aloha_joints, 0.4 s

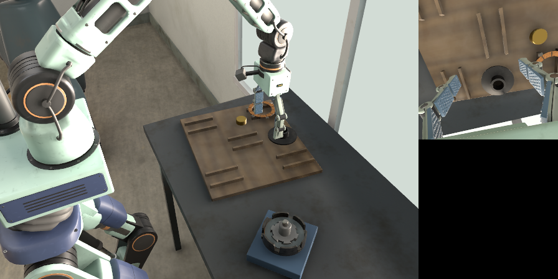R joints -3 50 5 91 -6 40 14, 568 64 93, -1 0 -100, 5 100 0, 113. Torso joints 349. Base. Camera 94 -702 800, 27 71 -65, 92 -39 -5
[-0.053, 0.864, 0.090, 1.589, -0.103, 0.704, 0.240, 0.82, 0.349, 0.000, 0.000, 0.000]

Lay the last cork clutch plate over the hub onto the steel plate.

[-0.220, 1.003, 0.065, 1.329, -0.071, 0.814, 0.426, 0.82, 0.349, 0.000, 0.000, 0.000]
